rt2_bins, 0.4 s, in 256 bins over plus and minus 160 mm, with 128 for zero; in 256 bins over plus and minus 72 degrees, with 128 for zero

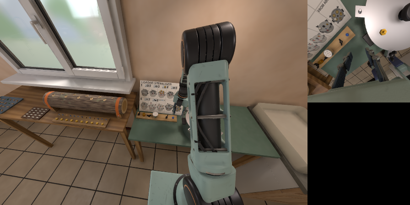R 496 13 193, 0 -1 -100, -46 -89 1, 51. Base. Camera 1 144 797, 70 7 -71, 11 -99 0

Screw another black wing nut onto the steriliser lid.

0 155 151 118 128 128 192 160 128 128 128
